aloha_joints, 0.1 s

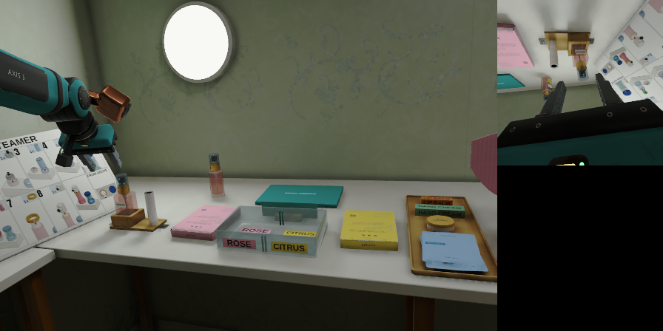R joints 42 -10 115 0 35 0, 531 -418 958, 48 -42 -77, 67 75 1, 54. Camera -427 -98 1168, 75 -61 -25, -64 -76 -9
[0.729, -0.171, 2.010, 0.007, 0.608, -0.001, 0.49]

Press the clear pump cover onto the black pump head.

done
